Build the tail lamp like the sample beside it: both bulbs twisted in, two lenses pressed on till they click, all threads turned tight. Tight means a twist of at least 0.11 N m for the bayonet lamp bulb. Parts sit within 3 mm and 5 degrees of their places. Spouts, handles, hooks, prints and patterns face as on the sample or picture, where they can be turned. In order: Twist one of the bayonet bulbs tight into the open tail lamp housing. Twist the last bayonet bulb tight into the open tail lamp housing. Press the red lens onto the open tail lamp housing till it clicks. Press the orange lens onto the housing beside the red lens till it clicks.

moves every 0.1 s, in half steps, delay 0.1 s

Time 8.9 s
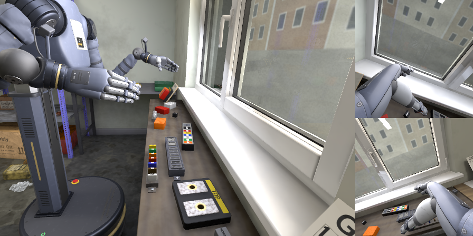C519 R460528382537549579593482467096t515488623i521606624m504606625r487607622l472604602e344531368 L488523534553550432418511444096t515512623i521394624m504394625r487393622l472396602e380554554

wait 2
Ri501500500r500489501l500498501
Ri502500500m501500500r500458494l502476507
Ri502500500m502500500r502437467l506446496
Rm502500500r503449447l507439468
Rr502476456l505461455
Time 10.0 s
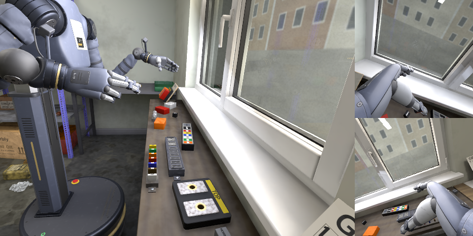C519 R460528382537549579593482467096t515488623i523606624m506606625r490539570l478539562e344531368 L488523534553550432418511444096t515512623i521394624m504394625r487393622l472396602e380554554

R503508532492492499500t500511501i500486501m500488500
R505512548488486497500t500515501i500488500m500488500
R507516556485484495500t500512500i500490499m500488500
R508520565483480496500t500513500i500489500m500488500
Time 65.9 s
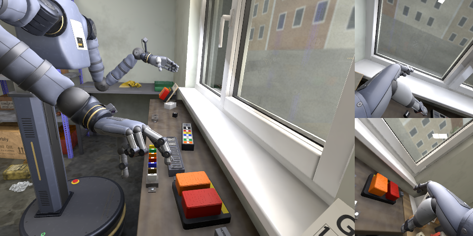C519 R486562339541585466587453487096t515490623i523604625m506604625r490540566l479539560e396475330 L488523534553550432418511444096t515512623i521394624m504394625r487393622l472396602e380554554

hold
hold
hold
hold
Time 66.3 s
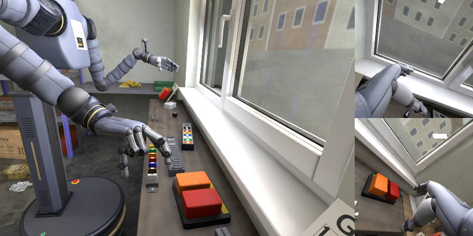C519 R486562339541585466587453487096t515490623i523604625m506604625r490540566l479539560e396475330 L488523534553550432418511444096t515512623i521394624m504394625r487393622l472396602e380554554

done
